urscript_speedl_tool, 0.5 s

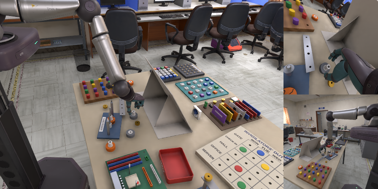R -20 694 849, 2 100 0, 55 -1 84, 51, tips 15 14 124, 24 79 125, 6 80 125, -10 40 61, -21 39 55. Camera 749, 2 57 82, 100 -4 0

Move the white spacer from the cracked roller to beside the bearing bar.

speedl(in_tool([0.037, -0.062, -0.147, 0.01, 0.00, 0.13]), a=5)
rq_move(123)
set_thumb([0.000, 0.000, 0.000])
set_index([0.000, 0.000, 0.000])
set_middle([0.000, 0.000, 0.000])
set_ring([0.001, 0.000, 0.005])
set_little([0.000, 0.000, 0.006])
